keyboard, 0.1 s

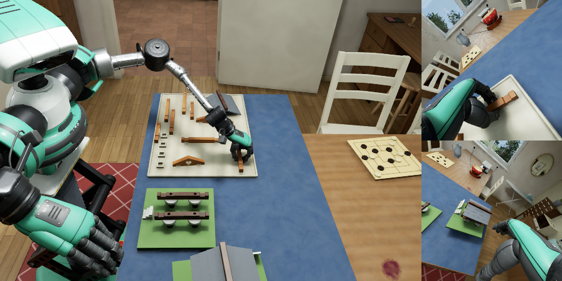R -204 514 309, 0 100 0, 99 0 -13, 96, tips 15 -12 123, 21 106 124, 4 106 125, -13 107 122, -28 104 102. L 142 888 945, 0 100 0, -100 0 -4, 13, tips 15 -31 124, 24 -59 126, 7 -60 125, -9 -40 66, -21 -39 59. Base. Camera 915, 2 64 76, 100 -3 0

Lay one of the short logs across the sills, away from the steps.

L> r4 x13 thumb 1 -4 -1 index 0 2 -1 middle 0 3 -1 little 1 0 0
